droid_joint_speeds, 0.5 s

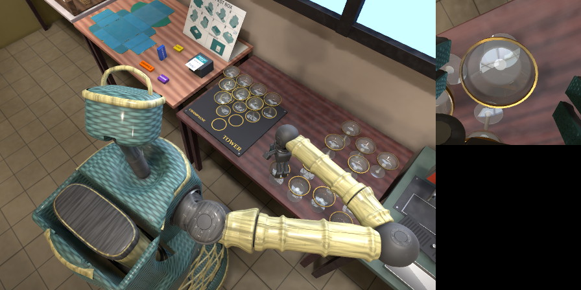R joints 110 67 65 137 91 80 -63, 505 -264 146, 0 1 -100, 75 66 1, 112. Torso joints 568. Base. Camera -116 -419 1279, 42 33 -85, 57 -82 -3

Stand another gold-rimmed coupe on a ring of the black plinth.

[0.00, 0.03, -0.01, 0.02, -0.02, 0.00, -0.01, 0.00, 0.000, 0.000, 0.000, 0.000]
